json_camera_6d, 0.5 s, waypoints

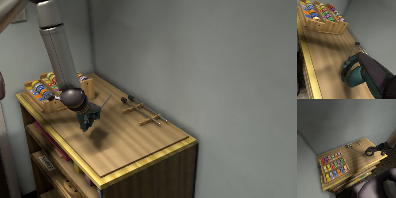R -241 103 1343, -4 84 54, 27 -52 81, 20, tips 15 29 124, 24 64 126, 6 63 125, -10 42 56, -21 40 53. Base. Camera 784, 0 -89 -46
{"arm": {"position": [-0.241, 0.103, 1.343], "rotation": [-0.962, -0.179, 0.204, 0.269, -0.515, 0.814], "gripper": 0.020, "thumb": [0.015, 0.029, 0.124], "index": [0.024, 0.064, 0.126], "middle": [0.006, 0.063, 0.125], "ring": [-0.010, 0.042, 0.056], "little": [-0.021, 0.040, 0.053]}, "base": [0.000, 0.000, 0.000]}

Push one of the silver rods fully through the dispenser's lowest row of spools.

{"arm": {"position": [-0.232, 0.115, 1.326], "rotation": [-0.983, 0.057, -0.174, -0.179, -0.505, 0.844], "gripper": 0.005, "thumb": [0.017, 0.048, 0.118], "index": [0.022, 0.053, 0.122], "middle": [0.006, 0.054, 0.122], "ring": [-0.010, 0.042, 0.056], "little": [-0.020, 0.040, 0.053]}, "base": [0.000, 0.000, 0.000]}
